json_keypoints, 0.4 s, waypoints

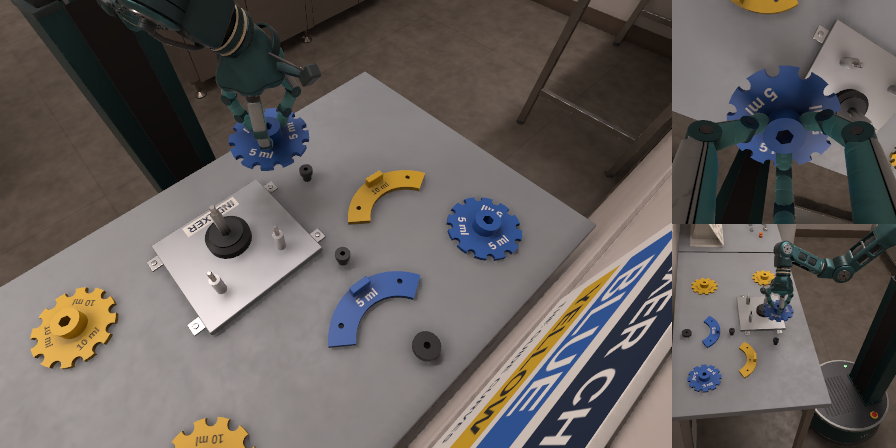R 540 -46 171, 0 1 -100, -25 -97 0, 37, tips 0 -27 151, 24 14 152, -22 13 151. Base. Camera 910 -304 575, -35 39 -85, 78 63 -3
{"arm": {"points": [540.2, -46.8, 290.7, 546.7, -18.5, 170.9, 532.7, -73.6, 170.6], "thumb": [0.0, -26.7, 151.0], "index": [24.0, 13.8, 152.0], "middle": [-22.3, 12.9, 150.9]}, "base": [0.0, 0.0, 0.000]}

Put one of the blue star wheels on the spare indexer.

{"arm": {"points": [544.2, -189.5, 273.4, 551.1, -169.6, 153.4, 536.4, -209.7, 153.5], "thumb": [0.0, 1.8, 135.4], "index": [-13.0, -9.2, 124.0], "middle": [11.4, -6.9, 127.1]}}
